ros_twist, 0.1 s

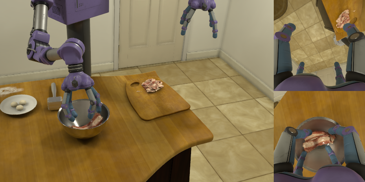R 724 -586 113, 39 -19 -90, -92 -9 -38, 75, tips 0 -47 179, 54 0 179, 0 47 179, -93 0 179. L 787 140 322, 0 -3 -100, -13 -99 3, 195, tips 0 110 179, 110 0 179, 0 -110 179, -110 0 179. Camera 1646 -1333 982, -55 65 -53, 74 67 5

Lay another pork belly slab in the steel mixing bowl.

right_twist: {linear: {x: 0.001, y: 0.007, z: 0.157}, angular: {x: 0.00, y: 0.00, z: 0.00}}
right_gripper: {position: 0.075}
right_thumb: {thumb_x: 0.000, thumb_y: 0.000, thumb_z: 0.000}
right_index: {index_x: 0.000, index_y: 0.000, index_z: 0.000}
right_middle: {middle_x: 0.000, middle_y: 0.000, middle_z: 0.000}
right_ring: {ring_x: 0.000, ring_y: 0.000, ring_z: 0.000}
left_twist: {linear: {x: 0.000, y: 0.000, z: 0.000}, angular: {x: 0.00, y: 0.00, z: 0.00}}
left_gripper: {position: 0.195}
left_thumb: {thumb_x: 0.000, thumb_y: 0.000, thumb_z: 0.000}
left_index: {index_x: 0.000, index_y: 0.000, index_z: 0.000}
left_middle: {middle_x: 0.000, middle_y: 0.000, middle_z: 0.000}
left_ring: {ring_x: 0.000, ring_y: 0.000, ring_z: 0.000}
